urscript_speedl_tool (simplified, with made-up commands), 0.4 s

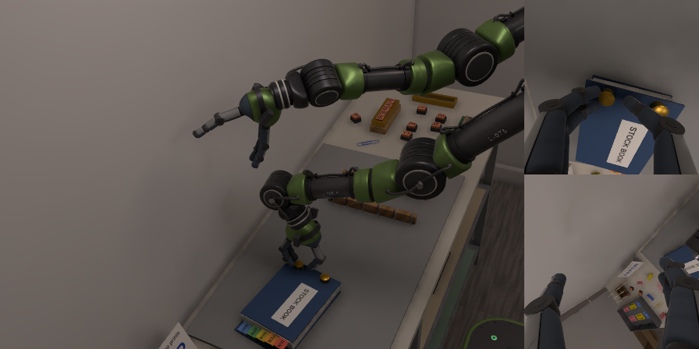R -147 762 1044, -68 73 -9, 71 69 18, 126, tips 0 -75 145, 12 74 147, -12 74 146. L -15 1173 1077, -9 99 5, 87 11 -49, 31, tips 0 25 146, 12 -24 146, -12 -23 146. Base. Camera 1243, -6 63 78, 100 10 0

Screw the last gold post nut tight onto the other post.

right: speedl(in_tool([0.000, 0.000, 0.000, 0.00, 0.00, 0.00]), a=5)
right: rq_move(0)
right: set_thumb([0.000, 0.000, 0.000])
right: set_index([0.000, 0.000, 0.000])
right: set_middle([0.000, 0.000, 0.000])
left: speedl(in_tool([0.018, -0.011, 0.000, -0.05, -0.20, -2.13]), a=5)
left: rq_move(192)
left: set_thumb([0.000, 0.000, 0.000])
left: set_index([0.000, 0.000, 0.000])
left: set_middle([0.000, 0.000, 0.000])
set_base([0.000, 0.000, 0.000])
